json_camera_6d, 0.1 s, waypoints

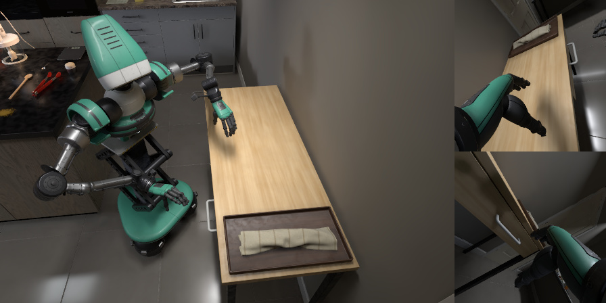R -228 241 1227, 48 86 16, 82 -38 -42, 96, tips 15 -12 123, 21 106 124, 4 106 125, -13 107 122, -27 102 104. L -27 -113 1341, 2 73 68, -59 -54 60, 96, tips 15 12 123, 21 -104 125, 4 -106 126, -13 -107 121, -28 -105 102. Base. Camera 1863, 0 -71 -70
{"right": {"position": [-0.228, 0.241, 1.227], "rotation": [0.298, -0.337, 0.893, 0.823, -0.382, -0.419], "gripper": 0.096, "thumb": [0.015, -0.012, 0.123], "index": [0.021, 0.106, 0.124], "middle": [0.004, 0.106, 0.125], "ring": [-0.013, 0.107, 0.122], "little": [-0.027, 0.102, 0.104]}, "left": {"position": [-0.027, -0.113, 1.341], "rotation": [-0.810, 0.413, -0.416, -0.585, -0.542, 0.603], "gripper": 0.096, "thumb": [0.015, 0.012, 0.123], "index": [0.021, -0.104, 0.125], "middle": [0.004, -0.106, 0.126], "ring": [-0.013, -0.107, 0.121], "little": [-0.028, -0.105, 0.102]}, "base": [0.000, 0.000, 0.000]}

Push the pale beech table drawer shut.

{"right": {"position": [-0.237, 0.240, 1.224], "rotation": [0.301, -0.335, 0.893, 0.824, -0.379, -0.420], "gripper": 0.096, "thumb": [0.015, -0.012, 0.123], "index": [0.021, 0.106, 0.124], "middle": [0.004, 0.107, 0.125], "ring": [-0.013, 0.107, 0.122], "little": [-0.028, 0.103, 0.103]}, "left": {"position": [-0.027, -0.112, 1.340], "rotation": [-0.814, 0.411, -0.409, -0.579, -0.540, 0.611], "gripper": 0.096, "thumb": [0.016, 0.013, 0.123], "index": [0.021, -0.106, 0.125], "middle": [0.004, -0.106, 0.126], "ring": [-0.013, -0.107, 0.121], "little": [-0.028, -0.105, 0.102]}, "base": [0.000, 0.000, 0.000]}
